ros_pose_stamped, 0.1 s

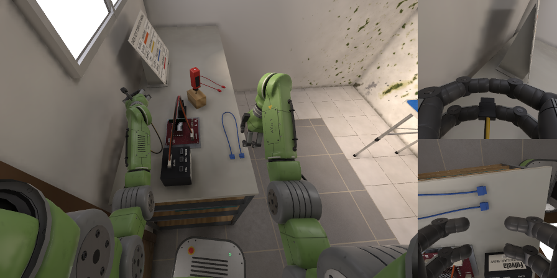R 522 -110 1023, -1 14 -99, -100 -8 0, 38, tips 18 -27 131, 18 27 130, -18 27 130, -18 -27 130. L 719 420 1029, 82 45 -35, 55 -79 27, 0, tips 18 6 129, 18 -3 129, -18 -16 129, -18 16 130. Base. Camera 106 7 1586, 58 5 -81, 9 -100 0
right_pose: {position: {x: 0.5222, y: -0.1100, z: 1.0235}, orientation: {x: -0.733, y: 0.677, z: 0.050, w: 0.046}}
right_gripper: {position: 0.0379}
right_thumb: {thumb_x: 0.0184, thumb_y: -0.0269, thumb_z: 0.1306}
right_index: {index_x: 0.0184, index_y: 0.0270, index_z: 0.1304}
right_middle: {middle_x: -0.0184, middle_y: 0.0269, middle_z: 0.1302}
right_ring: {ring_x: -0.0184, ring_y: -0.0270, ring_z: 0.1305}
left_pose: {position: {x: 0.7191, y: 0.4203, z: 1.0292}, orientation: {x: -0.756, y: -0.319, z: -0.568, w: 0.061}}
left_gripper: {position: 0.0000}
left_thumb: {thumb_x: 0.0184, thumb_y: 0.0062, thumb_z: 0.1292}
left_index: {index_x: 0.0184, index_y: -0.0033, index_z: 0.1294}
left_middle: {middle_x: -0.0184, middle_y: -0.0157, middle_z: 0.1290}
left_ring: {ring_x: -0.0184, ring_y: 0.0162, ring_z: 0.1300}
base: {forward: 0.0000, left: 0.0000, turn_left: 0.000}

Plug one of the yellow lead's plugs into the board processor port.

right_pose: {position: {x: 0.5221, y: -0.1099, z: 1.0236}, orientation: {x: -0.733, y: 0.677, z: 0.050, w: 0.046}}
right_gripper: {position: 0.0377}
right_thumb: {thumb_x: 0.0184, thumb_y: -0.0274, thumb_z: 0.1305}
right_index: {index_x: 0.0184, index_y: 0.0265, index_z: 0.1307}
right_middle: {middle_x: -0.0184, middle_y: 0.0264, middle_z: 0.1305}
right_ring: {ring_x: -0.0184, ring_y: -0.0272, ring_z: 0.1299}
left_pose: {position: {x: 0.7094, y: 0.4207, z: 1.0736}, orientation: {x: -0.701, y: -0.390, z: -0.597, w: 0.013}}
left_thumb: {thumb_x: 0.0184, thumb_y: -0.0102, thumb_z: 0.1166}
left_index: {index_x: 0.0184, index_y: 0.0229, index_z: 0.1064}
left_middle: {middle_x: -0.0184, middle_y: 0.0110, middle_z: 0.1103}
left_ring: {ring_x: -0.0184, ring_y: -0.0119, ring_z: 0.1101}
base: {forward: 0.0000, left: -0.0001, turn_left: 0.000}
